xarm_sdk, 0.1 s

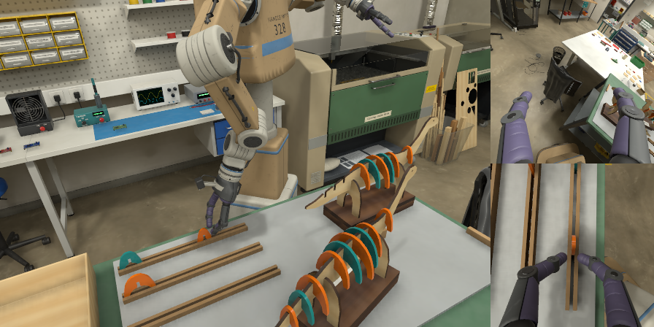R 33 -526 58, -29 -30 -91, -71 70 0, 15, tips 0 -16 146, 0 16 147. L 424 293 438, 78 -35 -52, -12 -90 43, 126, tips 0 75 146, 0 -74 147. Base. Camera 381 -1117 619, -33 81 -49, 94 35 -6
right.set_servo_cartesian([32.6, -525.7, 57.5, -179.7, -24.4, -134.8])
right.set_gripper_position(104)
right.move_thumb(0.0, -16.3, 146.0)
right.move_index(0.0, 15.7, 146.7)
left.set_servo_cartesian([424.5, 292.5, 437.6, 140.7, -47.7, 23.6])
left.set_gripper_position(850)
left.move_thumb(0.0, 74.6, 146.0)
left.move_index(0.0, -74.1, 146.5)
base.move(0.0, 0.0, 0.0)

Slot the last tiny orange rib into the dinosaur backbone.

right.set_servo_cartesian([27.0, -530.6, 41.3, -179.7, -24.2, -134.7])
right.set_gripper_position(107)
right.move_thumb(0.0, -16.4, 146.0)
right.move_index(0.0, 16.1, 146.7)
left.set_servo_cartesian([424.5, 292.2, 437.8, 140.6, -47.7, 23.6])
